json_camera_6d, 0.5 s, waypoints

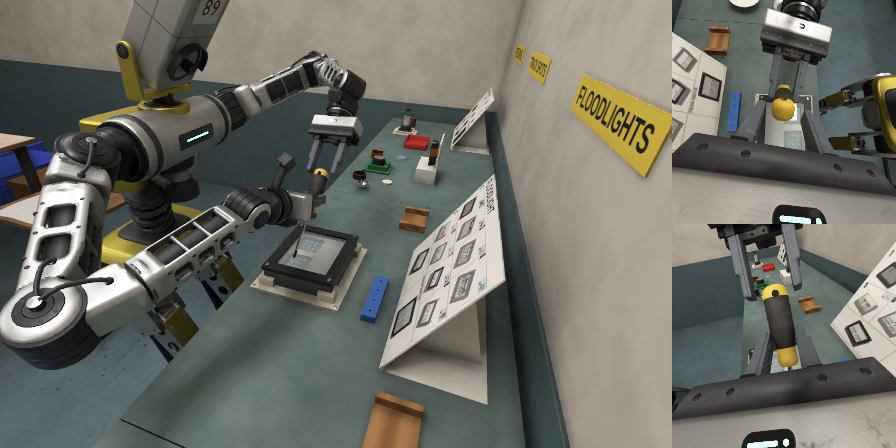R -50 -57 766, 47 -16 87, 88 19 -44, 31. L -29 -124 781, -29 94 -18, -88 -19 44, 50. Base. Camera 566, 4 -86 -50
{"right": {"position": [-0.050, -0.057, 0.766], "rotation": [0.095, -0.968, -0.232, 0.878, 0.192, -0.439], "gripper": 0.031}, "left": {"position": [-0.029, -0.124, 0.781], "rotation": [-0.379, -0.288, -0.880, -0.878, -0.190, 0.440], "gripper": 0.050}, "base": [0.000, 0.000, 0.000]}

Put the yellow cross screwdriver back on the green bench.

{"right": {"position": [-0.054, -0.029, 0.755], "rotation": [0.124, -0.980, -0.157, 0.891, 0.179, -0.418], "gripper": 0.001}, "left": {"position": [-0.015, -0.169, 0.794], "rotation": [-0.379, -0.287, -0.880, -0.877, -0.193, 0.441], "gripper": 0.050}, "base": [0.000, 0.000, 0.000]}
